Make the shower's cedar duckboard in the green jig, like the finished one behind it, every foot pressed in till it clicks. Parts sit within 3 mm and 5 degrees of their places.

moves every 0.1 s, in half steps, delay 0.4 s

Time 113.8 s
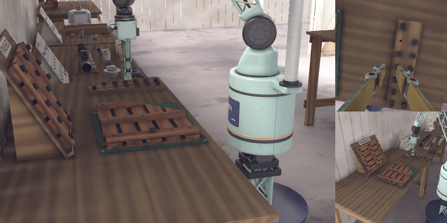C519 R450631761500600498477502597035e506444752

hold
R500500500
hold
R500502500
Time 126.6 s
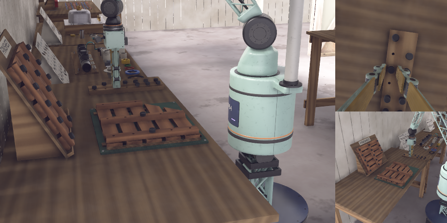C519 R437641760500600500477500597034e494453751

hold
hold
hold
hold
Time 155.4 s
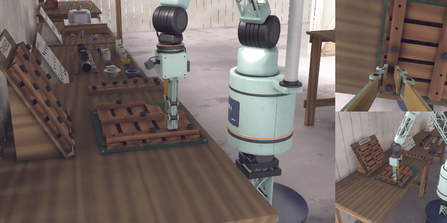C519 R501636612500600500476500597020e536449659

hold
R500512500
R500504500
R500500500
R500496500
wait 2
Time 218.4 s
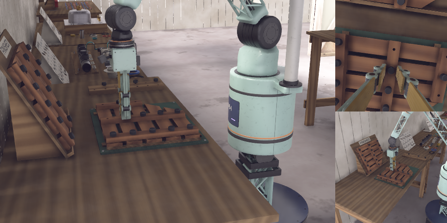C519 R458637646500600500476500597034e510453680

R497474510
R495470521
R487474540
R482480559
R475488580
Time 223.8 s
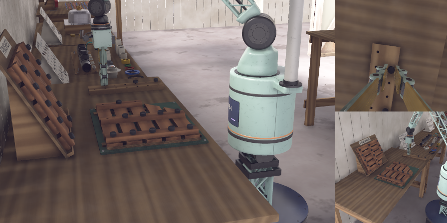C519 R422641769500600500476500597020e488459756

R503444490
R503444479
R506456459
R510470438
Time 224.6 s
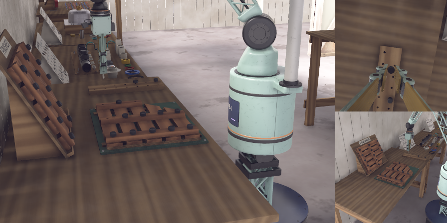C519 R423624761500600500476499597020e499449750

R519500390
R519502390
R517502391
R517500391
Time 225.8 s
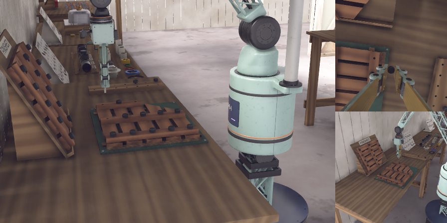C519 R434624695500600502476498597020e505446712

R519502388
R517500391
R516500397
R514502407
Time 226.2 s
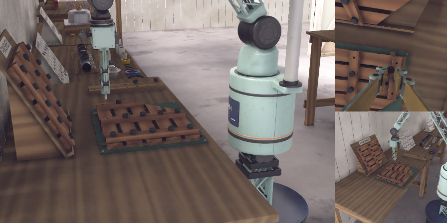C519 R437624673500600502476498597020e507448700

R512506424
R510512440
R506518459
R503520475
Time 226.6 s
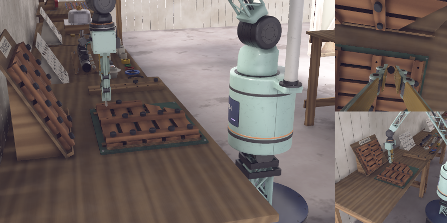C519 R441624652500600502476498597020e509450688

R501518490
R500514498
hold
R500502500
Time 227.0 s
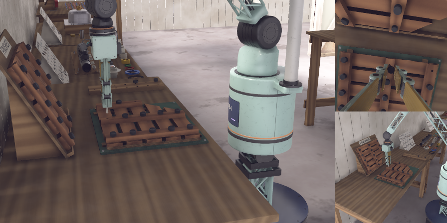C519 R442627642500600501476499597020e508453682

hold
hold
R500508500
R500514500
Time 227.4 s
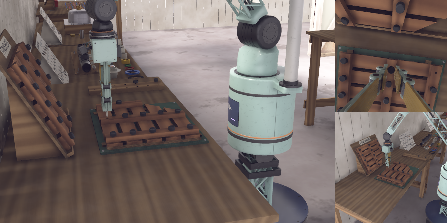C519 R442628642500600500476500597020e507454682

R500518500
R500516500
R500520500
R500524500
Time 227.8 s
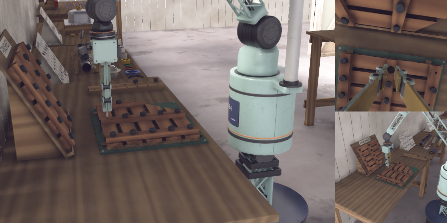C519 R442630642500600500476500597020e506455681

R500528500
R500532500
R500530500
R500534500
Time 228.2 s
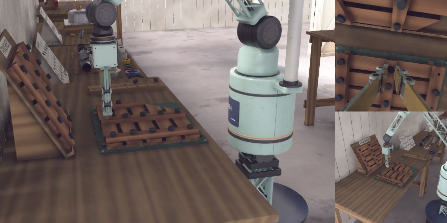C519 R442634642500600500476500597020e505456680

R500524500
hold
hold
R500512500
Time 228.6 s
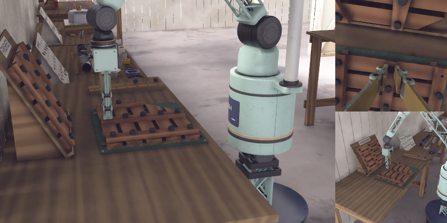C519 R442637642500600500476500597020e503458679

R500504500
R500500500
R500496500
hold
hold
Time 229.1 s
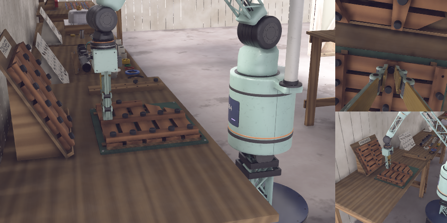C519 R442637642500600500476500597020e503458679

R500498500
R500500500500500500514
hold
hold
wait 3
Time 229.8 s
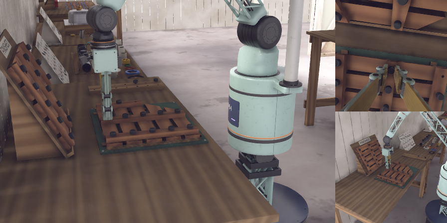C519 R442637642500600500476500597032e503458679

R500494500
R500486502
R501476510
R503472524
R504474546
R507478568
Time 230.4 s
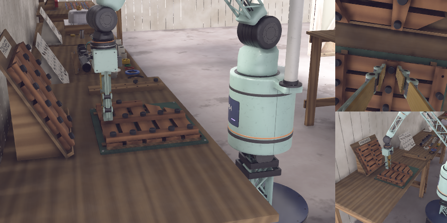C519 R442636642500600500476500597034e504457680

R510488591
R513496607
R512500615
R512500617
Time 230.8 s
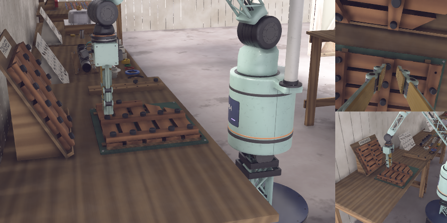C519 R443631648499600500476500597034e506453686

R512500615
R514500617
R514502617
R514500617
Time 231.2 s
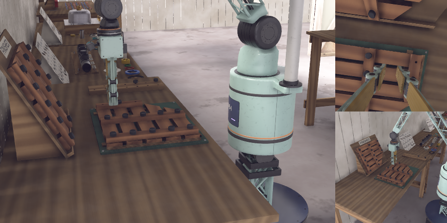C519 R445630670499600499476501597034e507448700

R512500615
R512500617
R512500617
R512500617
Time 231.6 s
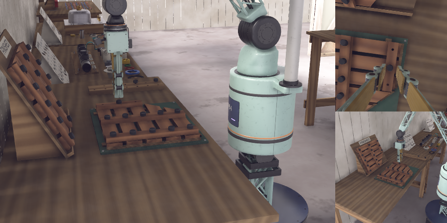C519 R448630694499600498476502597034e508444714

R514500617
R514500617
R512502617
R512500617
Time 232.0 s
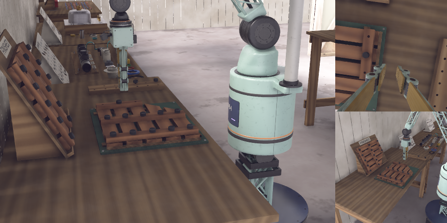C519 R451630718500600498476502597034e509442728

R512500617
R512500617
R511502612
R512502601
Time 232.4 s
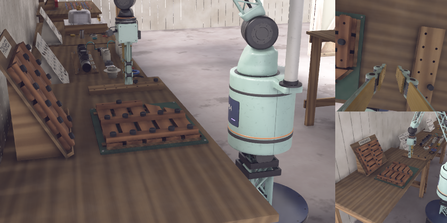C519 R454630742500600498476502597034e510441742

R509504583
R507510568
R504518546
R502520528
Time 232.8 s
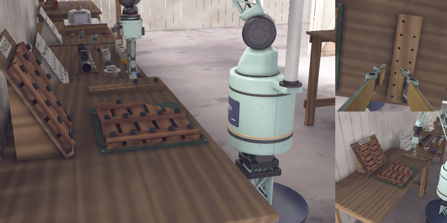C519 R456630765499600498476502597034e512442756

R500518512
R499514504
hold
hold
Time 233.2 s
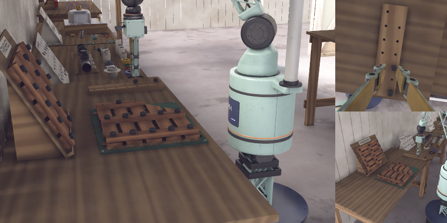C519 R458632777500600498476502597034e510444762

hold
hold
R500514500
R500526500
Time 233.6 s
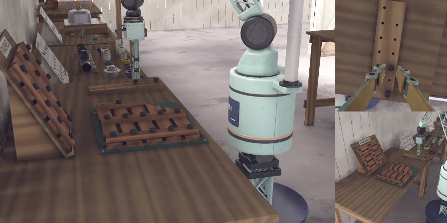C519 R458635778500600500476500597034e509445763

R500530500
R500520500
R500512500
R500510500
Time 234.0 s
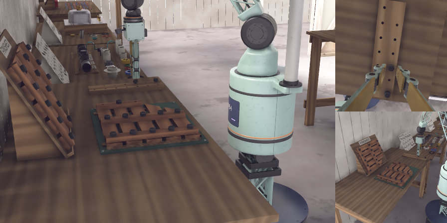C519 R458636778500600500476500597034e506446763

hold
hold
hold
R500500500500500500465
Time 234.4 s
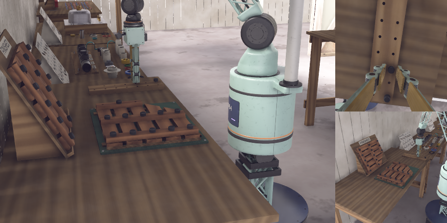C519 R458640778500600500476500597034e504448764

hold
hold
hold
hold
hold
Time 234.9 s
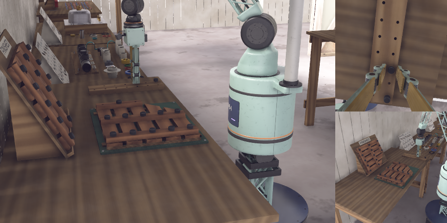C519 R458641778500600500476500597034e504448764

hold
hold
R500490500
R500476500
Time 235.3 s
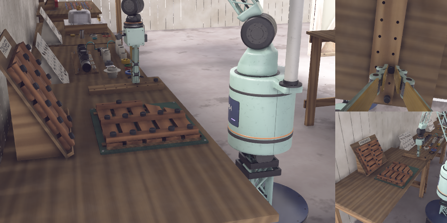C519 R458641778500600500476500597020e504448764

R500460500
R500450498
R501442490
R501444478
R502456455
R505470435
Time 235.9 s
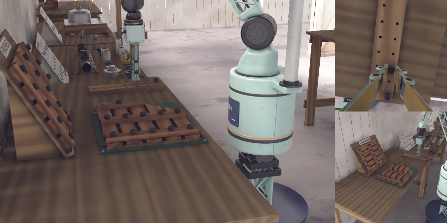C519 R458635778500600500476500597020e510444762

R506486410
R508496396
R509500386
R508500384
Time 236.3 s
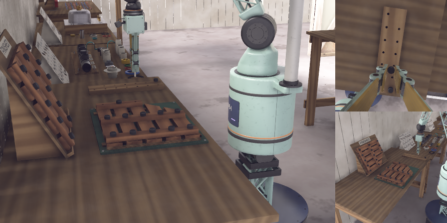C519 R458625772500600501476499597020e517438755

R508500384
R510502384
R510502384
R508502384
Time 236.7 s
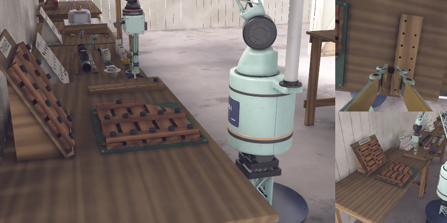C519 R460623750500600502476498597020e519436741

R509500386
R509500386
R507500390
R506502398
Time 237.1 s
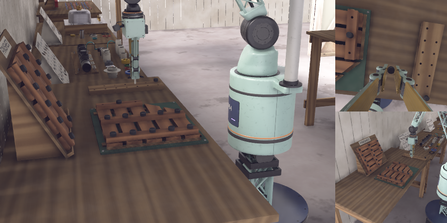C519 R462624727500600503476497597020e520436728

R507506416
R505512435
R502518457
R500522474
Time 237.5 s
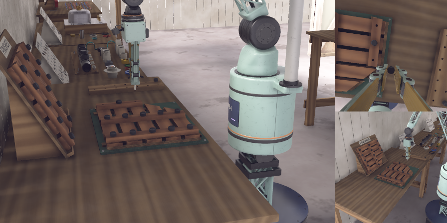C519 R463623704499600503476497597020e521437715

R498520488
R499516496
hold
hold
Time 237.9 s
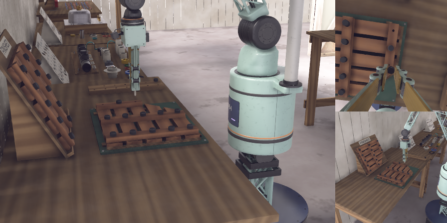C519 R464626692500600501476499597020e518439709

hold
hold
R500508500
R500514500
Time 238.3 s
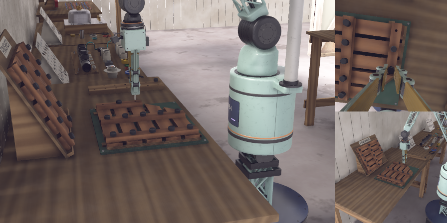C519 R464629691500600500476500597020e517440709

R498518500
R500516500
R500520500
R502524500
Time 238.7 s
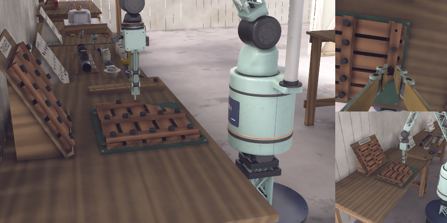C519 R464630691500600500476500597020e515441709

R500528500
R500530500
R500528500
R500528500
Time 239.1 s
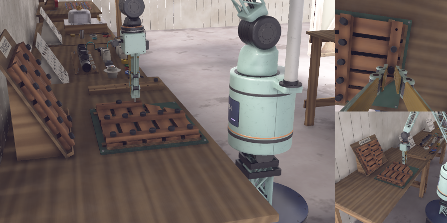C519 R464633691500600500476500597020e512443708

R500520500
hold
hold
R500512500
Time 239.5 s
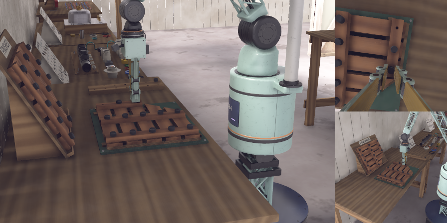C519 R464637691500600500476500597020e509445707

R500504500
R500500500
R500496500
hold
hold
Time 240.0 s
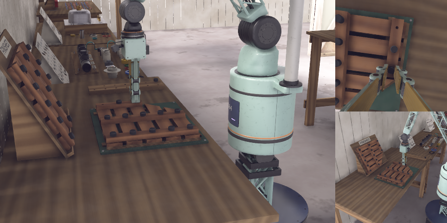C519 R464637691500600500476500597020e509445707

R500500500
R500502500500500500514
hold
hold
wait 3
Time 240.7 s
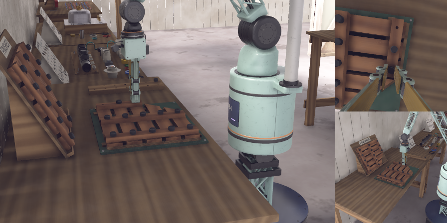C519 R464637691500600500476500597023e509445707

R500492500
R500484502
R501476510
R505472522
R508474541
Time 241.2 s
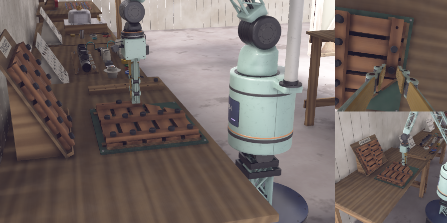C519 R464637691500600500476500597034e510444707

R512480561
R513490583
R519496598
R521500608
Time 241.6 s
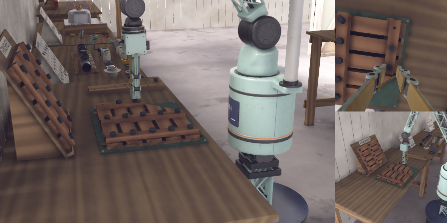C519 R465631695500600500476500597034e515441711

R521500610
R521500610
R521502610
R521500610
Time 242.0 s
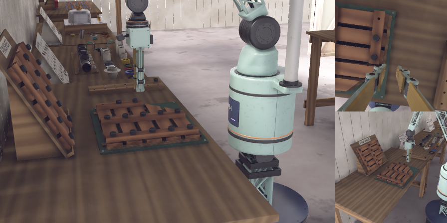C519 R468630714500600499476501597034e517438723

R521500612
R523500612
R521502612
R521500610
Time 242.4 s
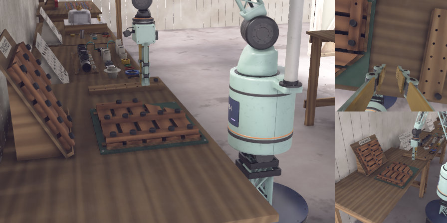C519 R473630737500600498476502597034e518436737

R521500608
R520500602
R517502593
R513506579
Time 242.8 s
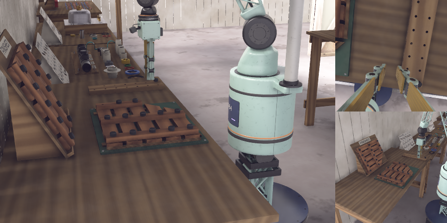C519 R477630759499600498476502597034e521436752

R512510561
R508516541
R505520525
R502520512
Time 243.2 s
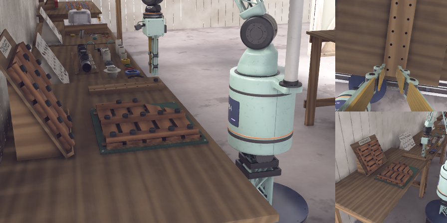C519 R481630778499600498476502597034e523436764

R501514504
R500506500
hold
hold
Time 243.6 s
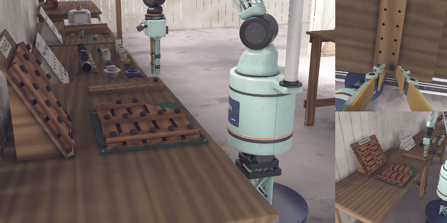C519 R482634784500600499476501597034e521439768

hold
R500514500
R500528500
R500530500
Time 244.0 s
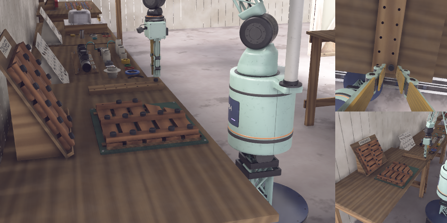C519 R482635784500600500476500597034e520439768

R500520500
R500512500
R498510500
hold
